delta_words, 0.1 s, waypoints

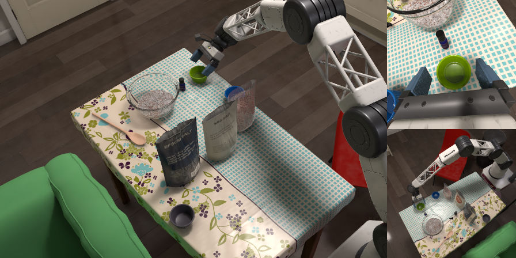R -72 1209 1345, -68 64 -36, -47 0 88, 94. Camera 1284, -6 77 63, 100 8 0

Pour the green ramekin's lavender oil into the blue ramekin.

R left 12 down 21 near 7 tipaway 0
